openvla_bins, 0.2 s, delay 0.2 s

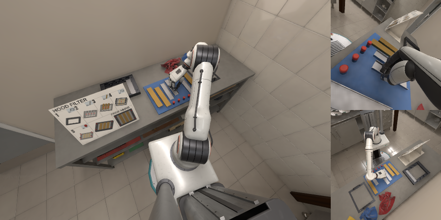R 91 -196 985, -3 51 86, -88 39 -26, 0, tips 21 55 177, 34 76 178, 9 76 178, -14 57 94, -31 55 85. Base. Camera 1640, 0 -50 -87

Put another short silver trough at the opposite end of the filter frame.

125 118 111 128 128 128 0 128 132 126 127 126 127 128 126 127 128 128 126 128 129 126 128 128 128
